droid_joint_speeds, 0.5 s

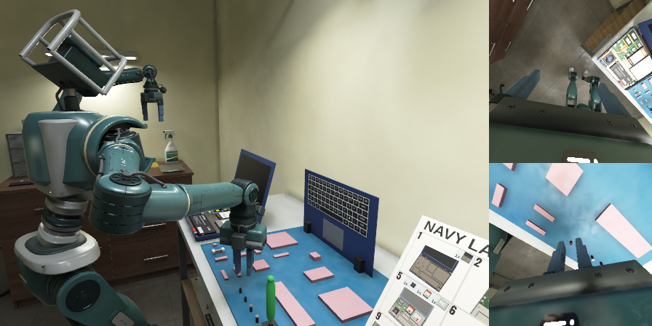R joints 100 125 -114 122 -103 80 -20, 186 -515 62, 0 0 -100, 34 -94 0, 20. L joints 142 37 -124 80 -52 99 -146, 472 250 407, 0 0 -100, 0 -100 0, 110. Torso joints 408. Base. Camera -335 -930 490, 77 60 -21, 62 -79 -1

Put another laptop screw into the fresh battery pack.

[-0.03, 0.22, 0.06, -0.30, 0.05, -0.06, -0.34, 0.82, 0.00, 0.00, 0.00, 0.00, 0.00, 0.00, 0.00, 0.00, 0.000, 0.000, 0.000, 0.000]
